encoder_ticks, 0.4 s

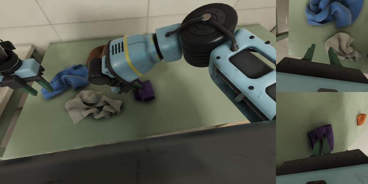R joints 122 -7 -119 79 88 -102 74, 486 -53 839, 12 -65 -75, 12 -74 67, 7. L joints 111 62 -78 115 89 -97 59, 457 306 933, 0 0 -100, 11 -99 0, 45. Torso joints 391. Base. Head -8 58. Camera 188 -10 1280, 52 -7 -85, -14 -99 0
3438,1969,698,2946,3053,882,2893,7,3308,2753,1164,3361,3065,949,2724,45,391,0,0,2048,1957,2709

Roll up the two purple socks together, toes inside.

3457,1953,724,2936,3071,855,2888,23,3308,2753,1164,3361,3065,949,2724,45,391,0,0,2048,1958,2708
